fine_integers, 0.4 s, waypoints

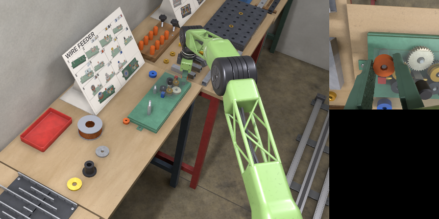R 1089 -362 58, 0 0 -100, -74 68 0, 27. Base. Camera -18 574 1352, 55 -42 -72, -53 -85 9
108858,-36214,5781,-12657,28748,20,2708,0,0,0

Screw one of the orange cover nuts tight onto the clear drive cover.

108846,-36223,5797,-12531,28803,21,4207,-4,6,1
